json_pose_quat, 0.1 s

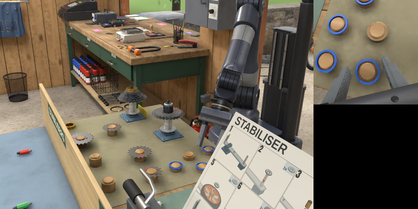R 384 223 908, 48 25 -84, 46 -89 0, 55. Base. Camera 987 1044 1457, -42 -83 -37, -89 45 -1
{"arm": {"position": [0.384, 0.223, 0.908], "rotation": [0.067, -0.933, -0.225, -0.272], "gripper": 0.055}, "base": [0.000, 0.000, 0.000]}

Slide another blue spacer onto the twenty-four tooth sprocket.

{"arm": {"position": [0.385, 0.223, 0.907], "gripper": 0.023}}
